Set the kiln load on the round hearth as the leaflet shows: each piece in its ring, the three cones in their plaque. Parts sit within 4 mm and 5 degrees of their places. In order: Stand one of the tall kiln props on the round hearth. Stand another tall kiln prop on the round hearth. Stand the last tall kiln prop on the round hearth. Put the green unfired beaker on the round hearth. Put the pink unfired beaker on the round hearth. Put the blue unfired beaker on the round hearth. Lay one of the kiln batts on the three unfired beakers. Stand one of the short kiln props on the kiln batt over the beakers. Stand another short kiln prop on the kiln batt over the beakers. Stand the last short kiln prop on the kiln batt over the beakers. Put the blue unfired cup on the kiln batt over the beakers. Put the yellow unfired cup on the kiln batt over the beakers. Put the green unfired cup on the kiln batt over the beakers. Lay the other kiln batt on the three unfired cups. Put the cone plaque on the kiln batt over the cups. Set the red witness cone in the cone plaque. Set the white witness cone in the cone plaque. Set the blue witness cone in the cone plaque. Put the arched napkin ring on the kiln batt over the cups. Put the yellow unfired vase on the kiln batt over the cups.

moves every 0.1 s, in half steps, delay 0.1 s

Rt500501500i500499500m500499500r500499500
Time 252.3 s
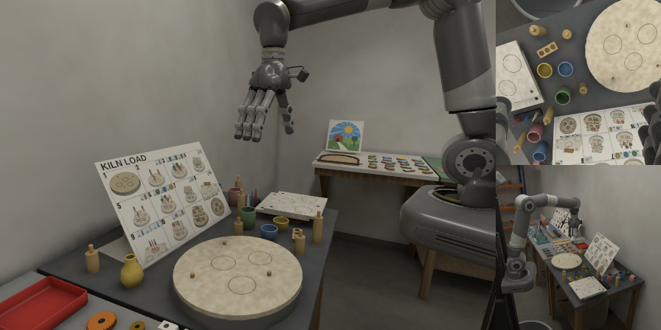C514 R517523435500600500433500426153t500408676i530590678m500590678r470590678e614441422

R504494501t500509500i500491500m500491500r500491500
R510484501t500512500i500488500m500488500r500488500
R524492505t500511499i500489499m500489499r500489499
R540512507t500508499i500490499m500490499r500490499
R554538509t500507500i500489500m500489500r500489500
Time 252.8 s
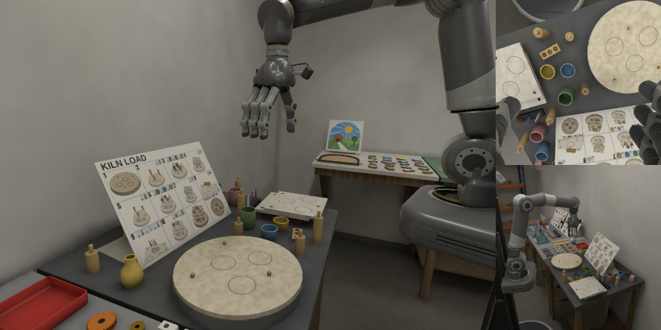C514 R521522436500600500433500426134t500420676i530577678m500577678r470577678e616441421

R564558510t500506500i500488500m500488500r500488500
R566570510t500507500i500488500m500488500r500488500
R563574512t500507499i500488500m500488500r500488500
R559578510t500508499i500488500m500488500r500488500
R557580510t500509499i500488500m500488500r500488500
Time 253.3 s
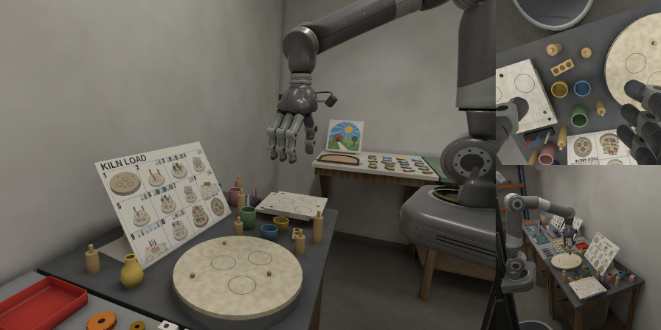C514 R537540439500600500433500426107t500429676i530559678m500559678r470559678e627439415

R556580509t500510500i500495500m500495500r500495500
R552582508t500510500i500495500m500495500r500495500
R548582507t500511500i500496500m500496500r500496500
R542578507t500511500
R534570505t500502500i500498500m500498500r500498500
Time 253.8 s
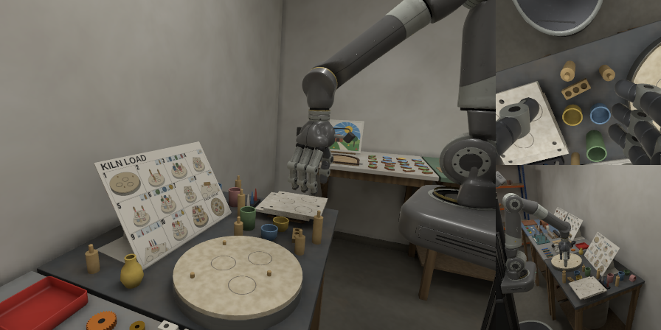C514 R552563441500600500433500426084t500443676i530549678m500549678r470549678e629438414

R524558503t500509500i500493500m500493500r500493500
R516544502t500501500i500499500m500499500r500499500
R508532502t500509500i500496500m500496500r500496500
R504518501t500502500i500502500m500502500r500502500
Rt500501500i500502500m500502500r500502500
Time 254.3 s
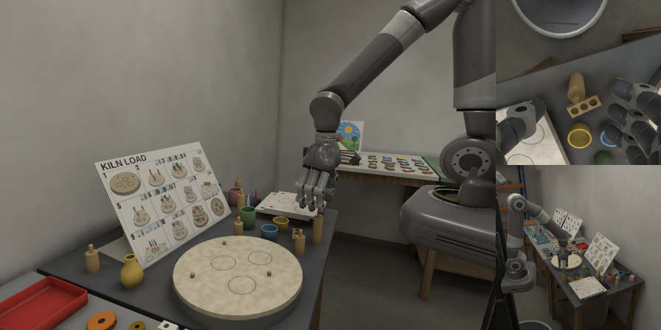C514 R557576442500600500433500426072t500450676i530545678m500545678r470545678e625439418

R500500500
hold
Rt500501500i500499500m500499500r500499500
R500510500t500509500i500491500m500491500r500491500
R500526500t500512500i500488500m500488500r500488500
R500544500t500512500i500488500m500488500r500488500
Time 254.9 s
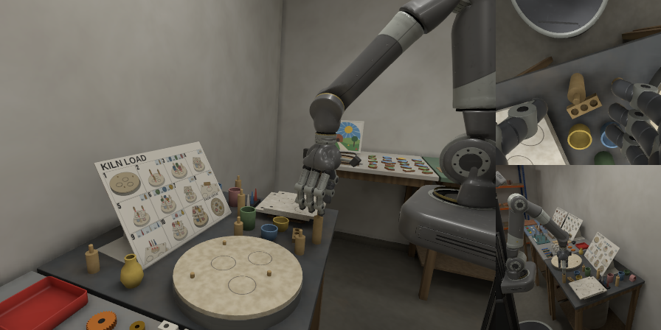C514 R557577442500600500433500426070t500452676i530545678m500545678r470545678e624439419

R502556501t500512500i500488500m500488500r500488500
R502552501t500512500i500488500m500488500r500488500
R502538501t500512500i500488500m500488500r500488500
R500522500501500502500t500512500i500488500m500488500r500488500
Rt500502500i500499500m500499500r500499500
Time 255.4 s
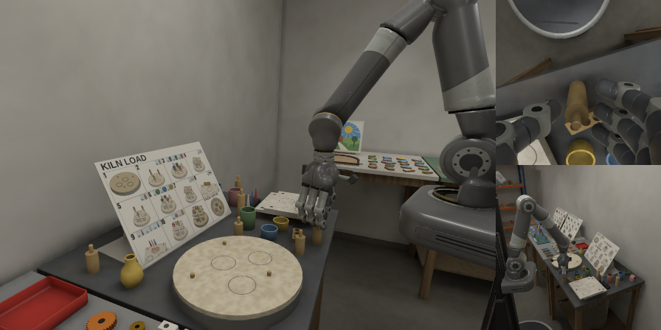C514 R557590442501600500433500426034t500470676i530526678m500526678r470526678e614442426

Rt500505498i500498499m500498499r500498499
Rt500507498i500498499m500496499r500498499
Rt500508498i500496499m500495499r500496499
Rt500507498
Ri500497499m500493498r500497499
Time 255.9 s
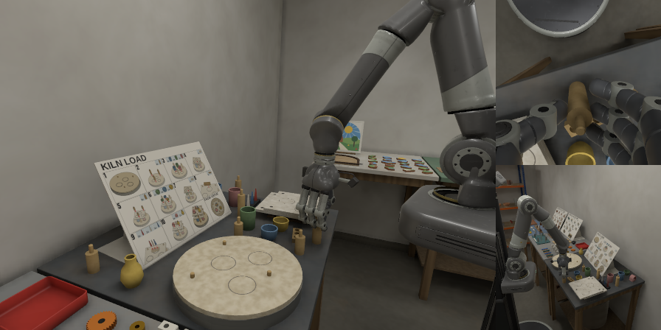C514 R557591442500600500433500426024t500477675i530520677m500523678r470520677e614442427

Rm500492498
hold
R502490501i500499500r500499500
R500476500
R487458496
R467444491
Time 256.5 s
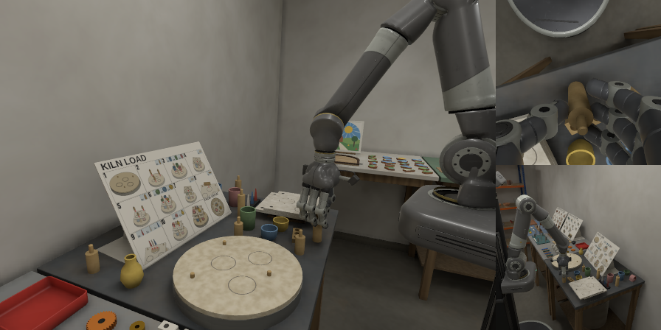C514 R557588442499600500433500426023t500477675i530517677m500524679r470517677e616441425

R439440481498502499500
R412446471498502501500
R395456466498502501500
R391464465
R389470465498502501500
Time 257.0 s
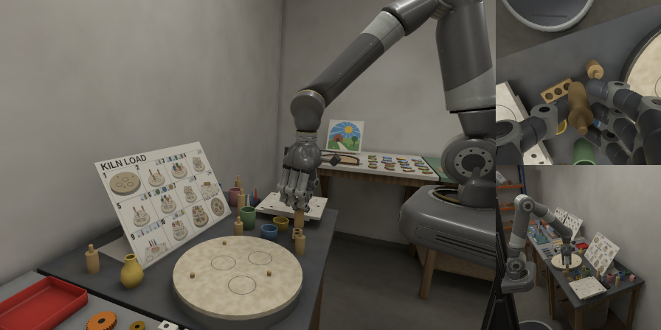C514 R538574436499600499432499427023t500477675i530517677m500524679r470517677e614442424

R388476462
R386482462499502502500
R386488464499502504500m500491497
R393498466
R405508469497502503500
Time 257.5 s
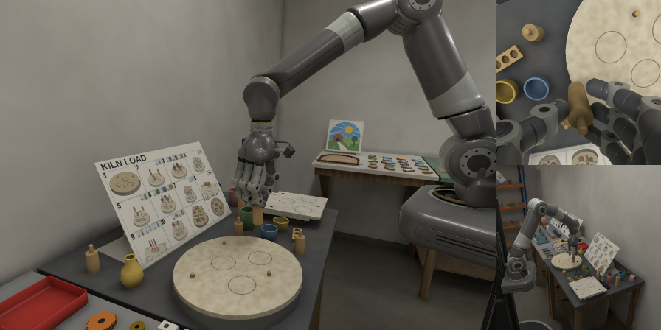C514 R507568426498600498430498428023t500477675i530517677m500524679r470517677e594450428

R424520476
R445530482
R468532489
R488528497
R499518502
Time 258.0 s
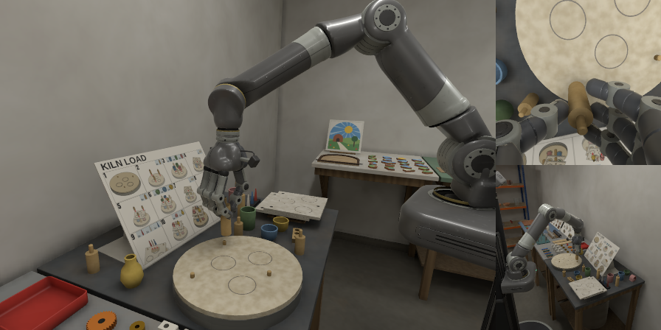C514 R488574419498600497430496429023t500477675i530517677m500523679r470517677e578461429

hold
R502500501499500502500
hold
hold
R500502500499500502500
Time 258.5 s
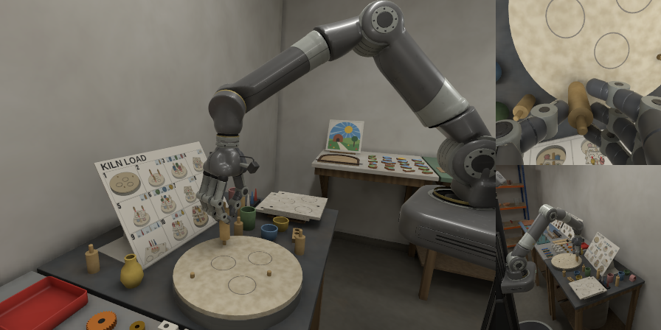C514 R488576419497600497430495429023t500477675i530517677m500523679r470517677e577461429

R502506501499500504500
R502508501499500504500
R502508501
R500508500
R499508502
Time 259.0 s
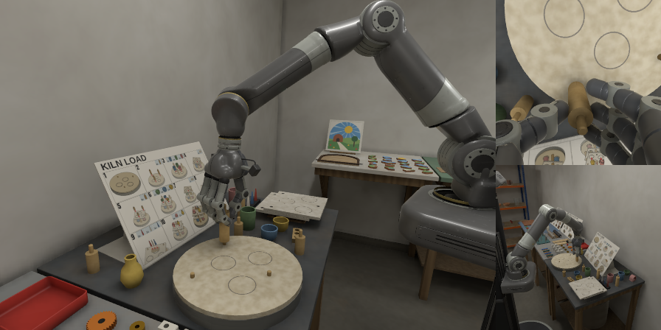C514 R488578419495600496430493429023t500477675i530517677m500523679r470517677e578461430

R502506501
R502506501
R500508500
R500508500
R500506500
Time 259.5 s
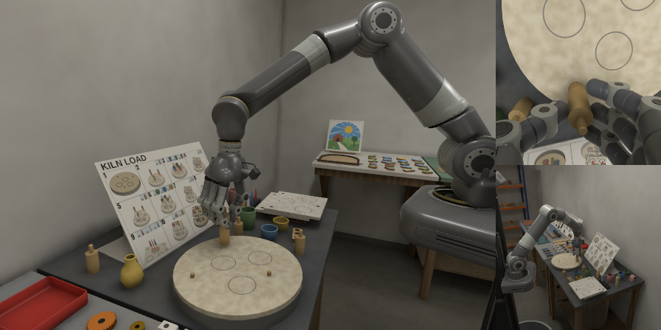C514 R488580419495600496430493429023t500477675i530517677m500523679r470517677e577462430

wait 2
Rt500503499m500493498
Rt500501500m500498500
Rt500499500i500501500m500501500r500501500
R500500500500502500500t500498500i500503500m500502500r500503500
Rt500496500i500504500m500503500r500504500
R500496500t500495500i500506500m500504500r500506500
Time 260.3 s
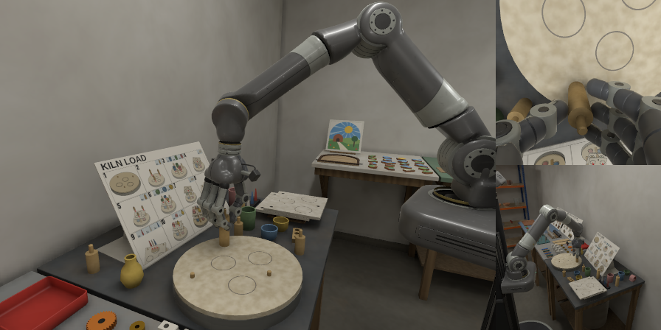C514 R488581419495600496429493430026t500476675i530518677m500525679r470518677e576462430

R502484501t500486500i500515501m500512499r500515501
R502468501t500479500i500521501m500519499r500521501
R500448500t500480500i500522501m500518499r500522501
R499436502i500516501r500516501
R502436515t500493500i500509500r500509500
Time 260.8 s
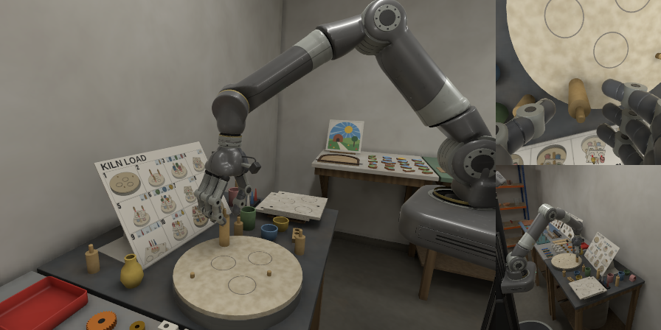C514 R488574419494600496429493430061t500458676i530539678m500542678r470539678e579459429

R505448533501502498500m500502500
R509460565501506498500
R511474593501510498500
R515486610501510496500
R515498616501510496500
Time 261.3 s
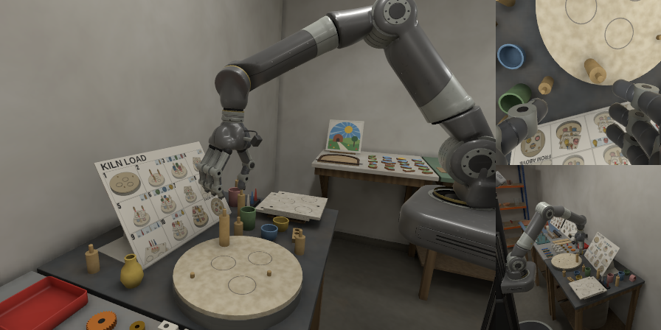C514 R490561433495600497426494433073t500451676i530547678m500547678r470547678e585456432

R513508616501510496500
R516512614503510497500
R516520614503510497500
R515526610502510499500
R514532599502508499500
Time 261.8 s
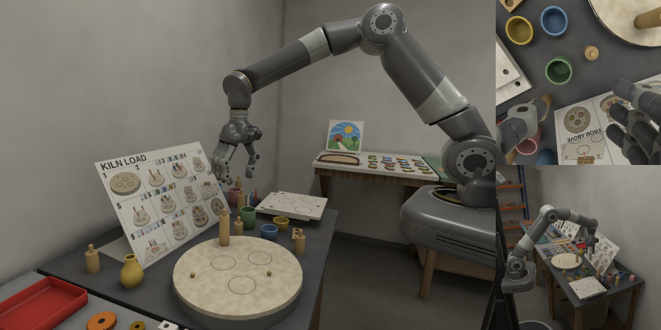C514 R494563465498600498420497440073t500451676i530547678m500547678r470547678e585459443

R510534582501508498500
R507538562501506498500
R505538547502506499500
R503532526
R502524509
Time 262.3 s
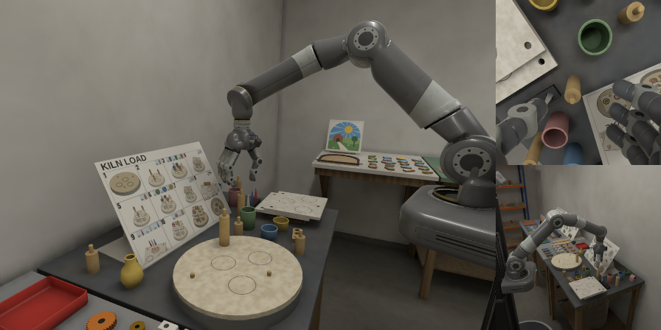C514 R496573486500600499416499446073t500451676i530547678m500547678r470547678e581467452

R501512502
R502504501
hold
R500500500
R500502500t500504500i500496500m500496500r500496500
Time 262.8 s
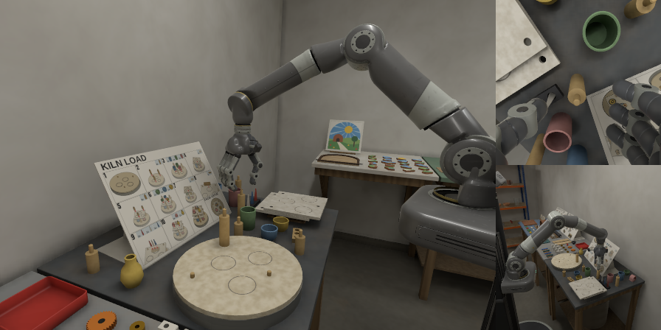C514 R497576487500600500416500446073t500451676i530547678m500547678r470547678e581468453

R500516500t500512500i500488500m500488500r500488500
R500534500i500488500m500488500r500488500
R499550502t500512500i500488500m500488500r500488500
R499556502t500512500i500488500m500488500r500488500
R500548500t500512500i500488500m500488500r500488500
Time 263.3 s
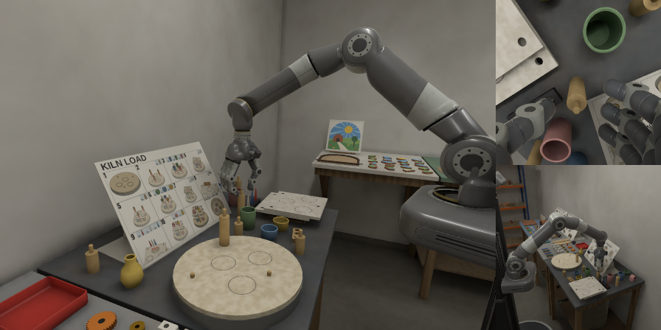C514 R497583487500600500416500446051t500461676i530536678m500536678r470536678e579470454

R500532500502500501500t500512500i500488500m500488500r500488500
R502514501t500512500i500489500m500489500r500489500
Rt500502500i500499500m500499500r500499500
Rt500504498i500499499m500498499r500499499
Rt500506497i500499499m500496498r500499499
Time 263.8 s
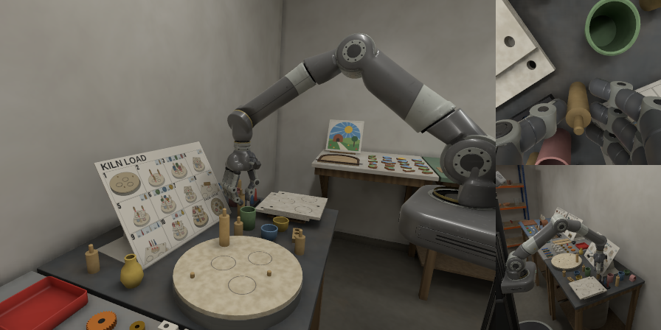C514 R497591488500600500416500446025t500475676i530520678m500523679r470520678e577473455

Rm500495498
Rt500506498i500497499m500494498r500497499
Rm500493498
Rt500505499
R500498500r500499500
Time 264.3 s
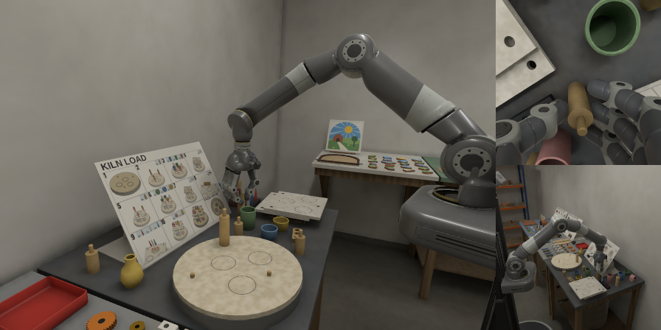C514 R497591488500600500416500446024t500477675i530519677m500523678r470519677e577473455

R500484500
R497470497
R488458482i500499500m500492498
R477454462
R464454436
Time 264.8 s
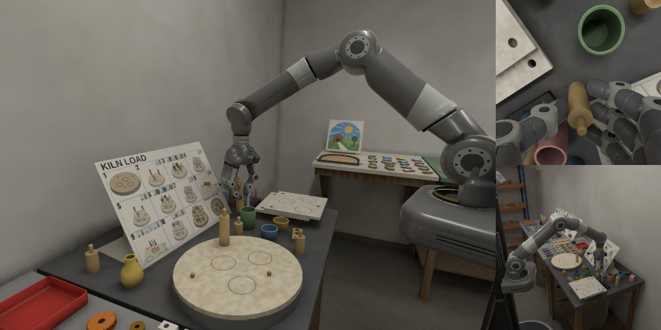C514 R495584485500600500416500446024t500477675i530518677m500523678r470518677e578471454

R455458417498502499500
R450464403498502501500
R452468397
R455472394
R457476393499502502500
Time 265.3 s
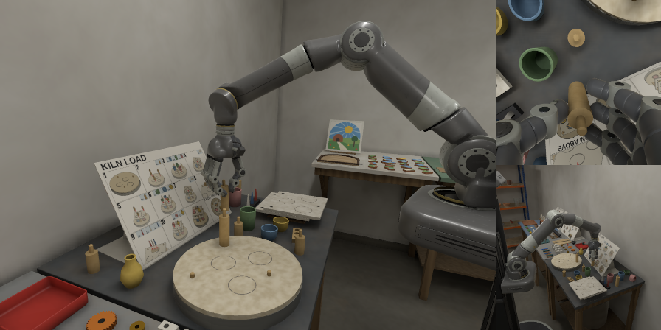C514 R482573460499600499415499447023t500477675i530518676m500523678r470518677e574469443

R462480390
R469482388
R474486387
R477488388498500501500
R484490386498502501500
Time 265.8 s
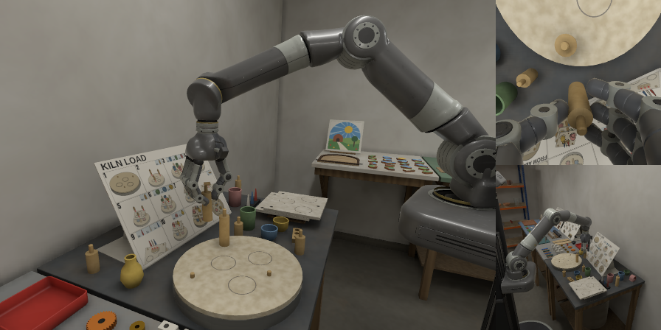C514 R473569429498600499415498448023t500477675i530518676m500523678r470518677e569469430

R489492383
R496496382499500502500
R499502385499500504500
R504508397
R506514410498502501500
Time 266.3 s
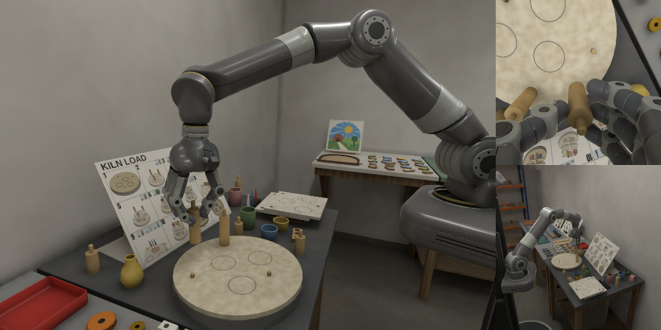C514 R471568397497600499414496449023t500477675i530518677m500523678r470518677e566469417

R507522431
R505528452
R503530476
R502524492
R502512501
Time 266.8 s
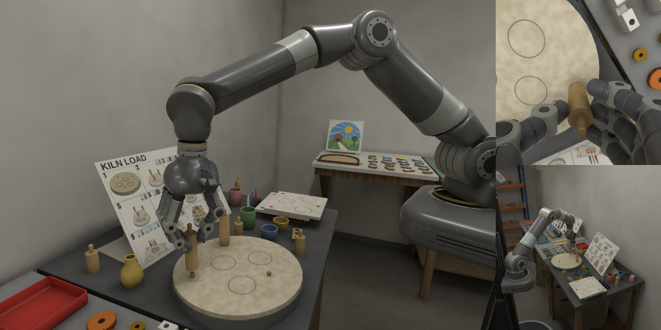C514 R473575383496600498414496450023t500477675i530518677m500523678r470518677e564471410

hold
hold
R500500500
R502502501499500502500
R504504501501500504500
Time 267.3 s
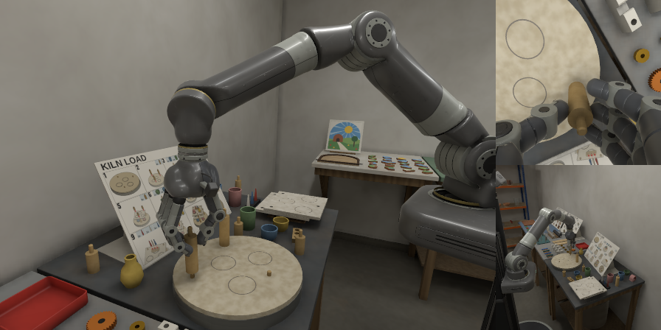C514 R473576383496600498414495450023t500477675i530518677m500523678r470518677e564472410

R502506501501500504500
R502508501m500491497r500499500
R500508500
R500506500
R500506500
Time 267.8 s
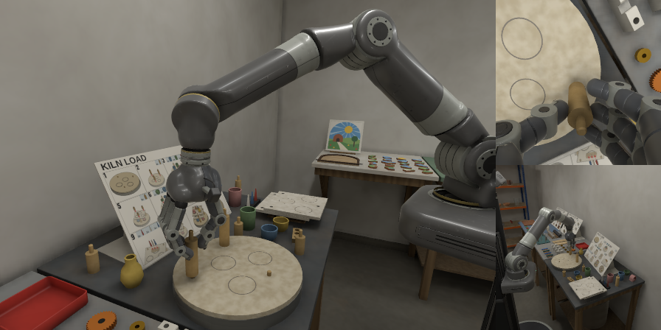C514 R473579383494600498414494450023t500477675i530518677m500523678r470517677e565471411

R500508500
R502508501
R502508501
hold
hold
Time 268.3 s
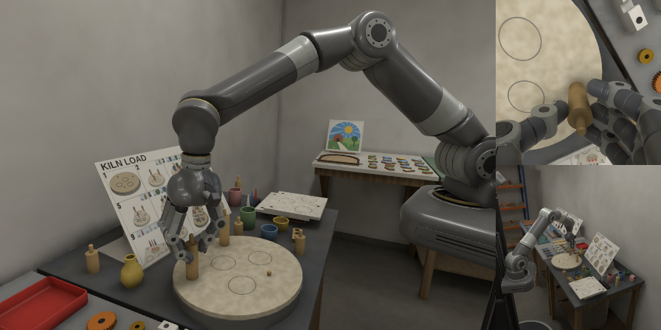C514 R473581383494600498414494450023t500477675i530518677m500523678r470517677e564472411

hold
Rt500504499m500493498
R500500500500498500500t500501500m500498499
R500500500500500500500t500499500i500501500m500501500r500501500
R500498500500504500500t500498500i500503500m500502500r500503500
Rt500496500i500504500m500503500r500504500
R500496500500500500500t500495500i500505500m500504500r500505500
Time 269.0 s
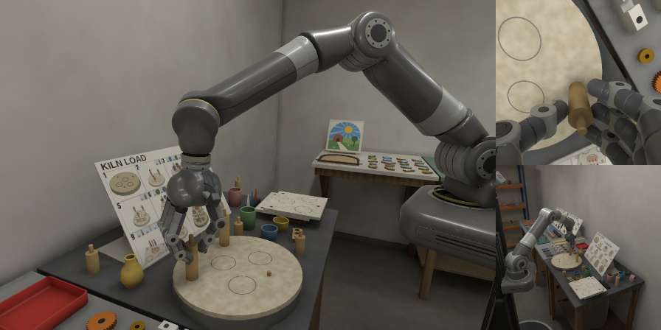C514 R473581383494600498413494450026t500476675i530519677m500525678r470518677e564472410

R502482501500498500500t500488500i500514501m500511500r500514501
R502466501t500480500i500521501m500518499r500521501
R500448500t500480500i500522501m500518499r500522501
R499438502i500516501m500513500r500516501
R503444513500504500500t500492500r500509500
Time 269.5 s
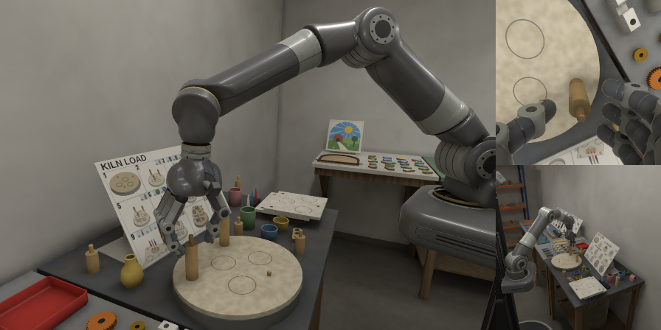C514 R473574383494600498414493450060t500458676i530539678m500541678r470538678e566469410

R505456528501510498500
R508466554501518498500r500502500
R509472579501526498500
R513476601499532498500
R515478616499534498500
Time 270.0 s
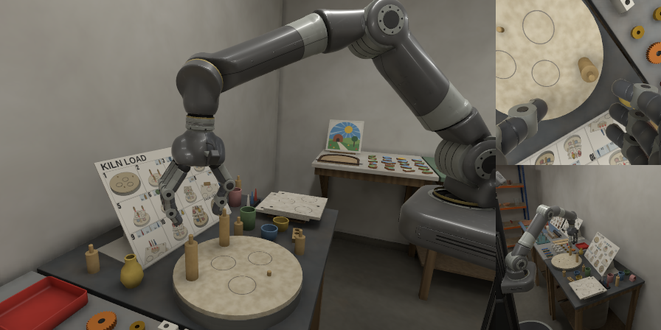C514 R474562394494600499408494462073t500451676i530547678m500547678r470547678e571464414

R516484621501532498500
R516488621501532498500
R516490621501530498500
R515492625501530498500
R515496623501530498500
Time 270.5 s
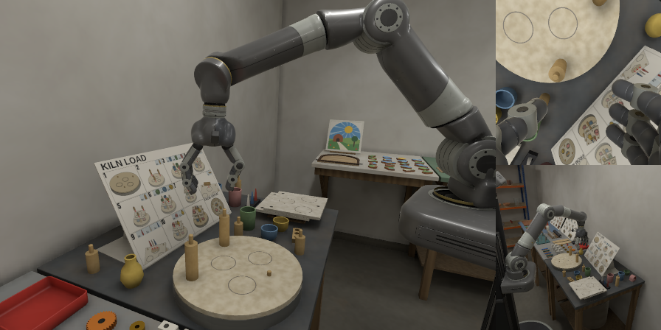C514 R479558427495600500400495492074t500451676i530547678m500547678r470547678e577460424

R516498621501530498500
R516500621501528498500
R515502623501528498500
R515506623501528498500
R516506621500528500500
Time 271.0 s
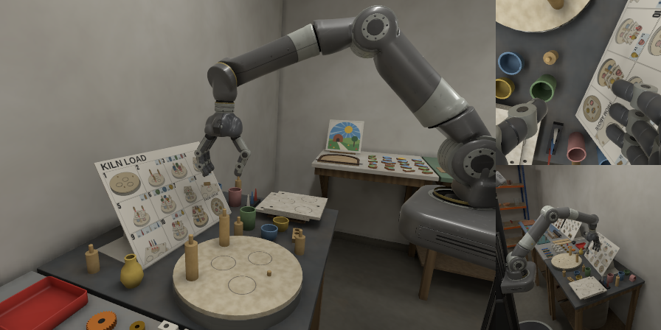C514 R483557461497600501402497520074t500451676i530547678m500547678r470547678e577463435

R518508621500530500500
R515510623500530500500
R515516623501530498500
R516520621501530498500
R517522619500530500500
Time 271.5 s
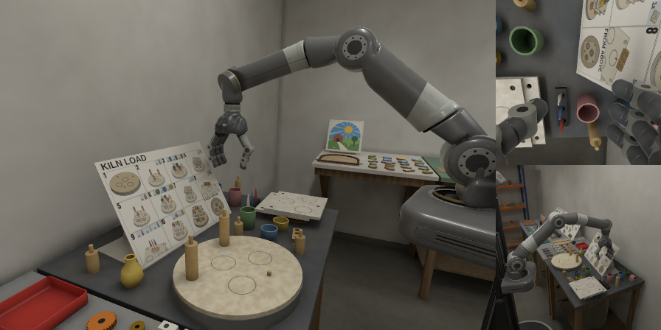C514 R487560495499600501412499547074t500451676i530547678m500547678r470547678e573472448

R515526616500532500500
R512534605500532500500
R510540590500528500500
R508540567500522500500
R506538545500516500500
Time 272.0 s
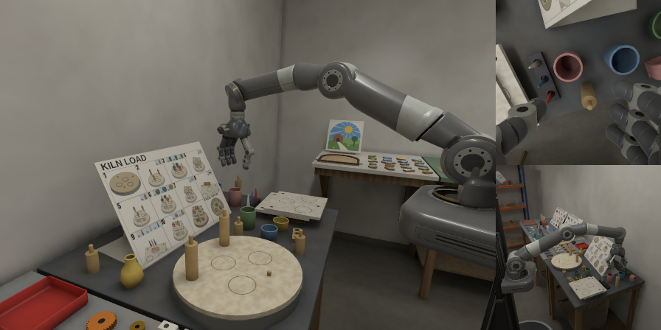C514 R491568525500600500429500571074t500451676i530547678m500548678r470547678e568491464

R503532526502510501500
R501526511
R501514502
hold
hold
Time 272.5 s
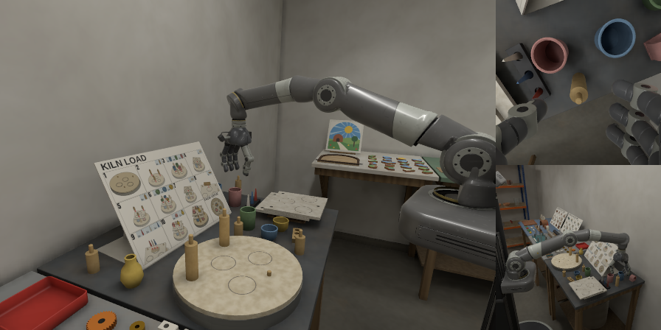C514 R492576532500600500436500576074t500451676i530547678m500548678r470547678e567499468

hold
R500516500t500508500i500492500m500492500r500492500
R500536500t500512500i500488500m500488500r500488500
R499552502t500512500i500488500m500488500r500488500
R499556502499500502500t500512500i500488500m500487500r500488500
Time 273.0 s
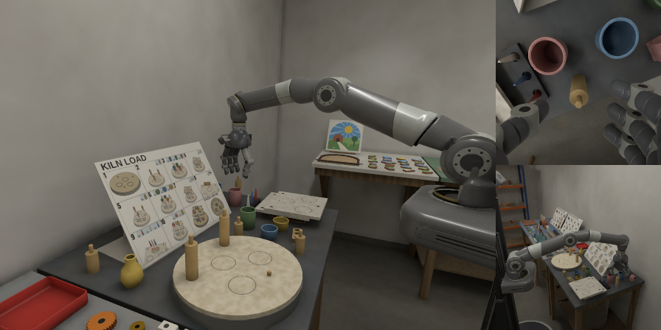C514 R492580532500600500435500576063t500456676i530541678m500542679r470542678e567499468

R500546500t500512500i500487500m500487500r500488500
R502530501t500512500i500487500m500487500r500488500
R500516500t500512500i500487500m500487500r500488500
Rt500511500i500494500m500494500r500494500
R500498500t500505500i500495500m500494500r500494500
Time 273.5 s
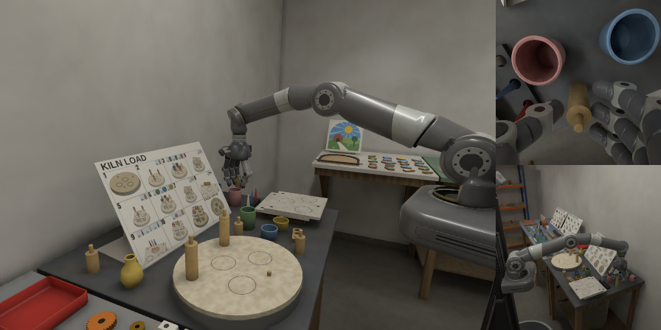C514 R492591532500600500435500576028t500473676i530523679m500523679r470524678e566502469

Rt500501499i500499499m500497498r500499499
Rt500503498i500498499m500494498r500498499
Rt500507497i500497499m500493497r500498499
Ri500497499r500498499
Rt500508498i500497499m500492498r500497499
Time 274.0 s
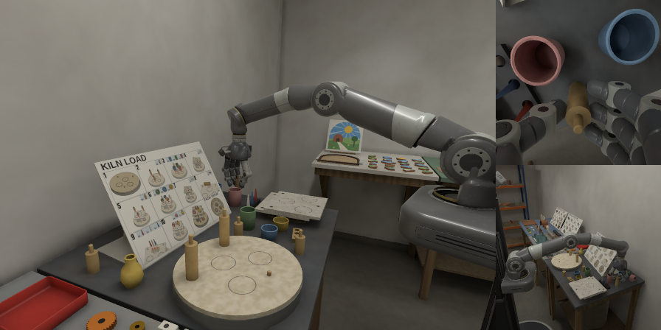C514 R492591532499600500435500576024t500476676i530518678m500522679r470519677e566502469

R500496500
R500484500m500491497
R501466498i500498500m500490497
R503440490m500489497r500499500
R504418478
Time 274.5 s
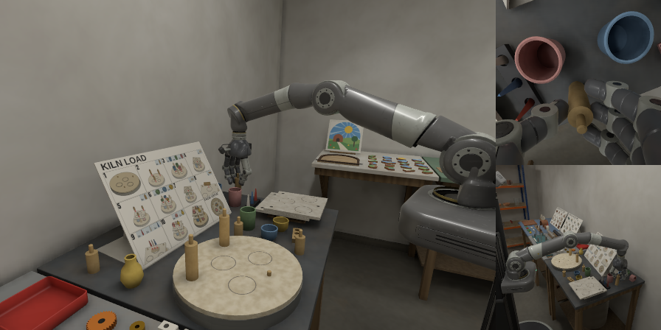C514 R492587532499600500435499576023t500477675i530515677m500523679r470517677e567501469

R507408454
R512410429500502500500
R516424407
R520440393
R520456385
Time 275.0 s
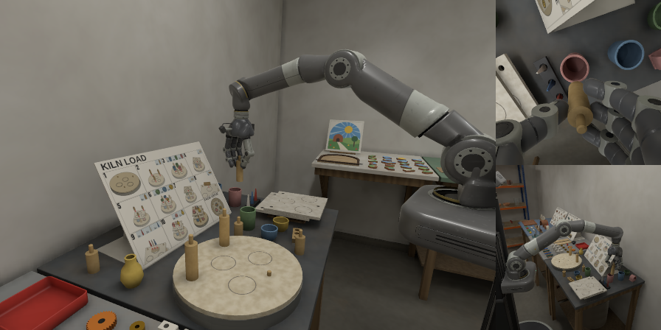C514 R495565517498600501436498577023t500477676i530514677m500523679r470516677e573478457

R518466383
R519476379500502500500
R519482379
R520488377
R518494378
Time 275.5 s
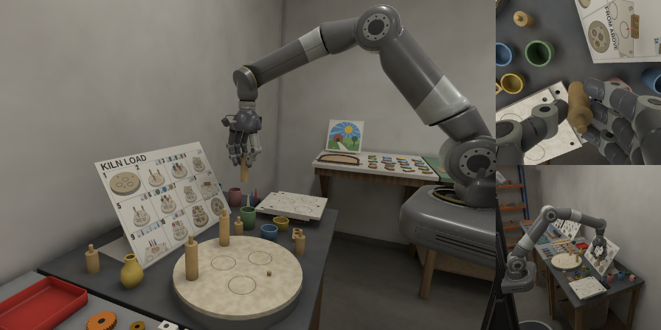C514 R500556484498600502437497577023t500477676i530514677m500523679r470516677e585458438

R518498378
R519500379500502500500
R522506377
R520508377
R518512378
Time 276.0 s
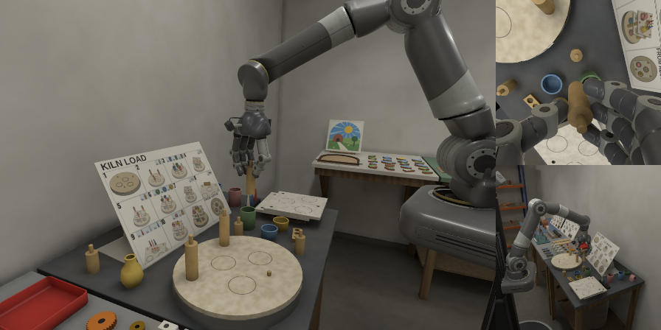C514 R506556451497600502438497578023t500477676i530514677m500523679r470516677e595449424

R519516381500502500500
R521518381
R519520379
R519526381
R520530385500500500500
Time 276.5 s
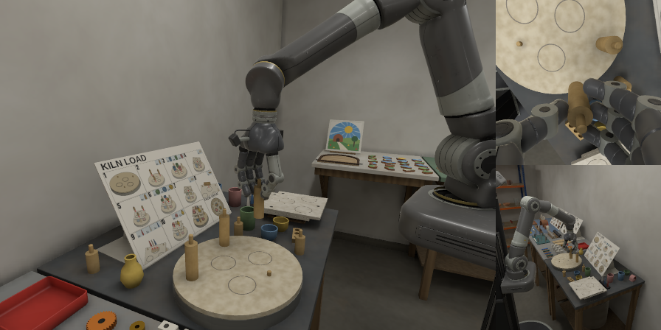C514 R511561417497600503438496579023t500477676i530514677m500523679r470516677e600445414

R517532397500502500500
R516536407
R512538429m500488496
R508538450499500502500
R506532473
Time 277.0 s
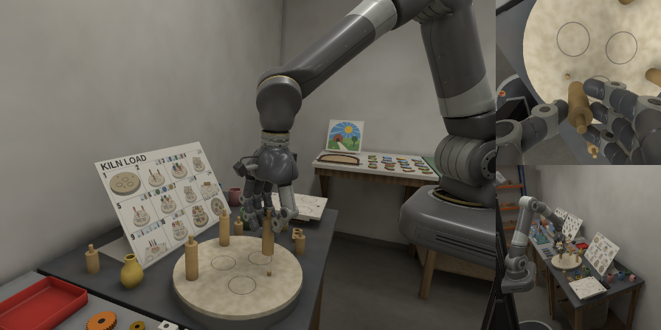C514 R515570390497600503439496579023t500477676i530514677m500523679r470516677e597447407

R503526490
hold
R499504502
hold
hold
